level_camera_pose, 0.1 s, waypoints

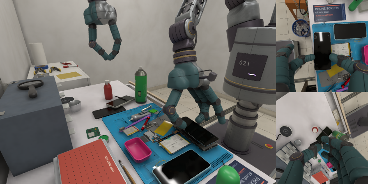R -152 114 763, 12 99 1, 99 -12 5, 3, tips 0 -16 232, 37 8 232, 0 16 235, -37 8 232. L 200 337 470, 11 94 -32, -90 -4 -43, 54, tips 0 43 215, 37 -124 232, 0 -39 215, -37 -124 232. Camera 1135, -1 39 92, 100 2 0
R462528441512599501599488505003t500500500i500500500m500500500r500500500 L550584368511594468410496457054t500500500i500500500m500500500r500500500

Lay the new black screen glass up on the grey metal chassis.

R462529441512599501599488505000t500505498m500489496 L551590368512594468410497457040t500479488m500527488
